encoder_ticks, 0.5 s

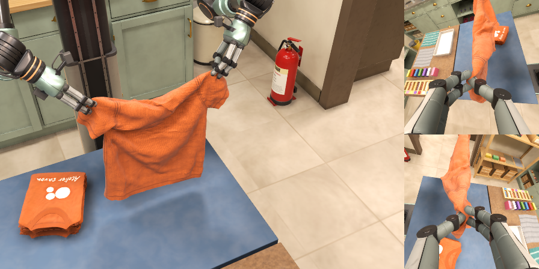R joints 25 10 105 53 -105 16, 549 -135 427, 24 64 -73, 95 0 31, 0, tips 0 -18 143, 12 -5 144, -12 -4 144. L joints 24 27 102 69 -99 14, 548 220 427, 24 -64 -73, -95 0 -31, 0, tips 0 2 145, 12 -8 147, -12 -5 146. Torso joints 943. Base. Camera 1463 -272 1162, -65 32 -68, 43 90 1
2331,2167,3247,2648,856,2235,0,0,-18,143,12,-5,144,-12,-4,144,2320,2360,3203,2829,926,2211,0,0,2,145,12,-8,147,-12,-5,146,943,0,0,2048

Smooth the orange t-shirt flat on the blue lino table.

2330,2169,3248,2651,856,2236,0,0,4,132,12,-20,134,-12,-20,134,2319,2361,3207,2830,926,2214,0,0,-26,126,12,16,134,-12,16,134,943,0,0,2048
